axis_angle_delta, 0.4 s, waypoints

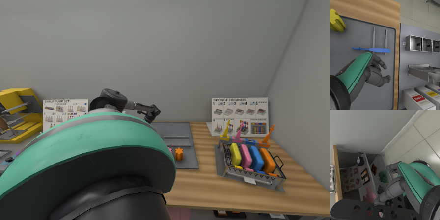R 73 -222 701, 55 83 -9, 57 -45 -69, 96, tips 15 -12 123, 21 106 124, 4 106 125, -13 107 122, -28 104 102. L 138 748 914, -48 73 -48, 29 65 70, 12, tips 15 -28 124, 15 -66 126, 6 -43 74, -9 -40 66, -21 -39 60. Base. Head 63 28. Camera 60 81 1421, 38 79 -49, 89 -45 -4

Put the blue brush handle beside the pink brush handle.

right position: 0.0 0.0 0.0; thumb: 0.0 0.0 0.0; index: 0.0 0.0 0.0; middle: 0.0 0.0 0.0; ring: 0.0 0.0 0.0; little: 0.0 0.0 0.0
left position: -1.5 -4.5 -0.7; rotation: -0.92 0.31 -0.23 28.5; gripper: 1.2; thumb: 0.0 0.0 0.0; index: 0.0 0.0 0.0; middle: 0.0 0.0 0.0; ring: 0.0 0.0 0.0; little: 0.0 0.0 0.0
base: 0.0 0.0 0.0
head: -0.1 0.0
